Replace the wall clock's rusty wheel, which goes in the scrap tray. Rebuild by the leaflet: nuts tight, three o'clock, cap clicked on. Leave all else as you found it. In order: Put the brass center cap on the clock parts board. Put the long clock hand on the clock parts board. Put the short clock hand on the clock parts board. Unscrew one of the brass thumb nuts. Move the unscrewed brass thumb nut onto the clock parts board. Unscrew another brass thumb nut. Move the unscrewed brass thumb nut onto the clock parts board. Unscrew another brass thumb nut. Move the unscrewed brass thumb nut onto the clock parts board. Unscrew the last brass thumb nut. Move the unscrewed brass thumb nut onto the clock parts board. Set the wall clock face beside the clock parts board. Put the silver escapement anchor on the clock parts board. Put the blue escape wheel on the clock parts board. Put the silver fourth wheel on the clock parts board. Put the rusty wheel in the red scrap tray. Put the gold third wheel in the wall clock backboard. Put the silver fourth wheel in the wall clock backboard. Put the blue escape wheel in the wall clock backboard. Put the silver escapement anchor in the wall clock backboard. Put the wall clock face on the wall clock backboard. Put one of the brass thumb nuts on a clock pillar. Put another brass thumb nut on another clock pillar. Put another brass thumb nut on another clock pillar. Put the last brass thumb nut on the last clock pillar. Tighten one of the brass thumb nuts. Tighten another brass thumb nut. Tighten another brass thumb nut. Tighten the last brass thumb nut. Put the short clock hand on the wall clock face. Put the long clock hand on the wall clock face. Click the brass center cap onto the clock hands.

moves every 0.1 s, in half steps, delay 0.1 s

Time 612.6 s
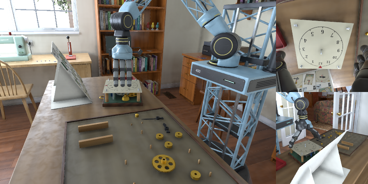C522 R481571467500600497509497400152t500384659i530614662m500615662r470615662e544437534

hold
R498518498
R498534500
R498544500
R496544500
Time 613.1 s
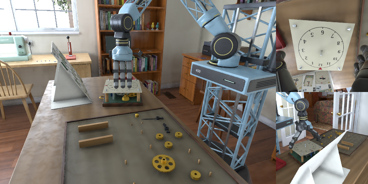C522 R481574467500600497509497400152t500384659i530614662m500615662r470615662e542439534

R498540500
R496536498
R498522500
hold
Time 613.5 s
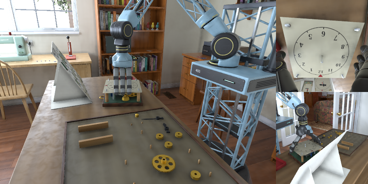C522 R481581467500600497509497400152t500384659i530614662m500615662r470615662e539441533

hold
Rt500501501i500498501m500498501r500499500
Rt500504504i500495504m500495504r500495503
Ri500495504m500495504
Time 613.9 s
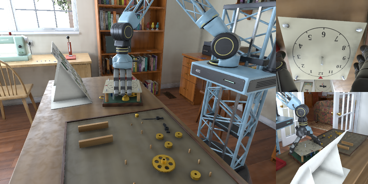C522 R481582467500600497509497400152t500384659i530614663m500614662r470614663e538442533

Rt500505504i500495503m500495503r500495503
Rt500506505i500497502m500498501r500496503
Rt500502501i500498501m500497501r500499500
Rt500503502i500497502m500497502r500499501
